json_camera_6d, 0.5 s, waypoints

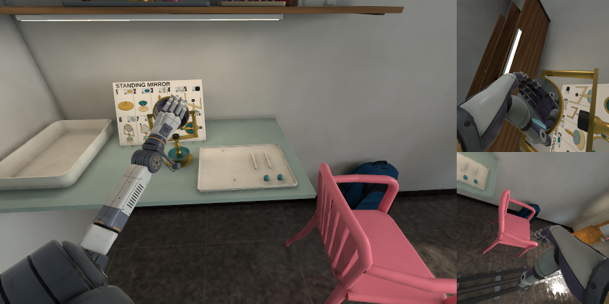R 435 182 198, 0 81 59, 44 -53 72, 96, tips 15 -12 123, 21 106 124, 4 106 125, -13 107 122, -28 104 102. L -217 -144 780, -21 -58 79, -70 65 29, 96, tips 16 26 116, 21 -119 116, 4 -119 119, -12 -115 118, -28 -110 98. Base. Head 36 36. Camera 568, 0 -81 -59
{"right": {"position": [0.435, 0.182, 0.198], "rotation": [-0.897, -0.261, 0.357, 0.442, -0.532, 0.722], "gripper": 0.096, "thumb": [0.015, -0.012, 0.123], "index": [0.021, 0.106, 0.124], "middle": [0.004, 0.106, 0.125], "ring": [-0.013, 0.107, 0.122], "little": [-0.028, 0.104, 0.102]}, "left": {"position": [-0.217, -0.144, 0.780], "rotation": [0.683, 0.491, 0.541, -0.699, 0.654, 0.289], "gripper": 0.096, "thumb": [0.016, 0.026, 0.116], "index": [0.021, -0.119, 0.116], "middle": [0.004, -0.119, 0.119], "ring": [-0.012, -0.115, 0.118], "little": [-0.028, -0.110, 0.098]}, "base": [0.000, 0.000, 0.000], "head": [0.629, 0.632]}

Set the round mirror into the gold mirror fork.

{"right": {"position": [0.434, 0.182, 0.199], "rotation": [-0.897, -0.261, 0.357, 0.442, -0.532, 0.723], "gripper": 0.096, "thumb": [0.015, -0.012, 0.123], "index": [0.021, 0.106, 0.124], "middle": [0.004, 0.106, 0.125], "ring": [-0.013, 0.107, 0.122], "little": [-0.028, 0.104, 0.102]}, "left": {"position": [-0.217, -0.147, 0.778], "rotation": [0.682, 0.495, 0.538, -0.700, 0.656, 0.283], "gripper": 0.096, "thumb": [0.012, 0.018, 0.119], "index": [0.020, -0.107, 0.121], "middle": [0.005, -0.106, 0.122], "ring": [-0.010, -0.106, 0.120], "little": [-0.028, -0.110, 0.098]}, "base": [0.000, 0.000, 0.000], "head": [0.627, 0.632]}
